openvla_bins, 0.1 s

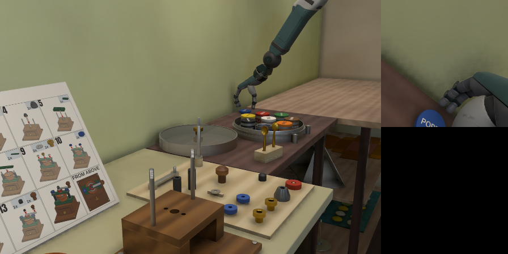R 246 -98 1723, 1 97 26, -77 -16 62, 61, tips 15 9 124, 23 84 125, 6 84 125. Base. Camera 1250, -1 -97 -26

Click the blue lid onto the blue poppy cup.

128 130 129 128 128 128 161 128 128 128 128 128 128 128 128 128 128 128 128
